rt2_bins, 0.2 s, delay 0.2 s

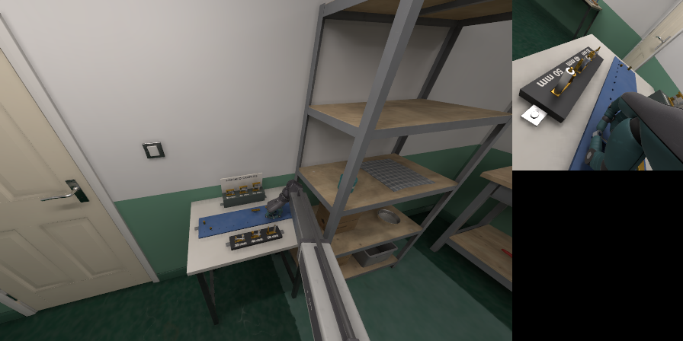R 742 143 14, 1 -1 -100, -29 96 -1, 0, tips 18 36 104, 19 59 104, 7 33 77, -8 29 69, -17 31 61. Base. Camera 44 180 783, 84 8 -54, 9 -100 0

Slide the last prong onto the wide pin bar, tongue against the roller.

0 118 130 136 128 128 85 255 128 128 128 128 128 128 128 128 128 127 128 129 127 128 129 128 128 128
